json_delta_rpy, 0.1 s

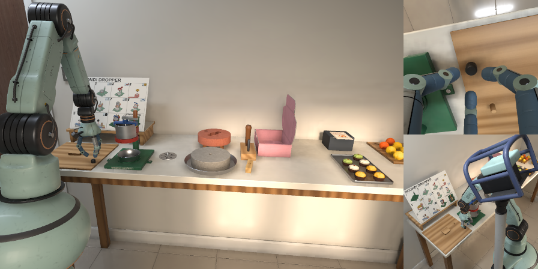R 368 124 55, 0 0 -100, 50 86 0, 34, tips 0 -25 146, 22 13 146, -22 12 146. Base. Camera -555 -659 525, 91 26 -33, 28 -96 0

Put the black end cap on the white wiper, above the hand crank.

{"arm": {"position": {"x": -0.7, "y": 0.7, "z": -8.4}}}
